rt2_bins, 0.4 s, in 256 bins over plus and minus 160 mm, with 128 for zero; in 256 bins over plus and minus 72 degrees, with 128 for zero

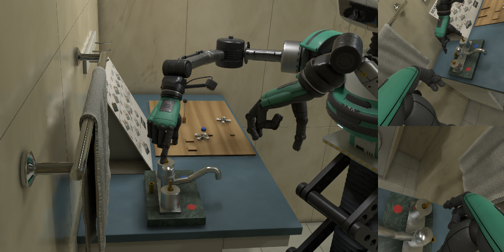R 620 -143 159, 0 0 -100, 66 75 0, 72, tips 15 -12 123, 16 106 124, 6 43 76, -10 40 66, -22 40 59. L 531 174 319, 0 0 -100, -49 87 0, 69, tips 15 -4 125, 24 -89 126, 6 -89 126, -10 -40 66, -21 -39 60. Base. Camera 1053 780 669, -43 -81 -39, -89 45 5

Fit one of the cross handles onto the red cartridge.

0 111 112 137 128 128 131 124 128 141 128 128 116 129 128 128 128 128 128 128 128 128 128 128 128 128 128 128 128 71 128 128 128 128 128 128 128 128 128 128 128 128 128 128 128 128 128 128
